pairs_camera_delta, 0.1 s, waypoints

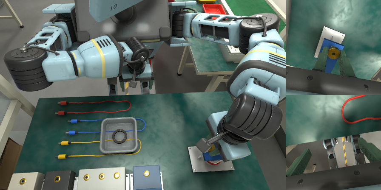R -27 -34 738, -2 55 84, -99 8 -7, 110. L 203 154 495, -3 55 83, -21 -82 53, 25. Base. Camera 644, 2 -55 -83

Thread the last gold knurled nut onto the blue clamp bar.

R: position x=+0 y=+0 z=+0 rotation rx=-0.2 ry=-0.3 rz=+0.2 | L: position x=+0 y=+8 z=+6 rotation rx=+0.5 ry=-9.9 rz=-15.0 grip=-25 | base forward=+0 left=+0 turn_left=+0.0
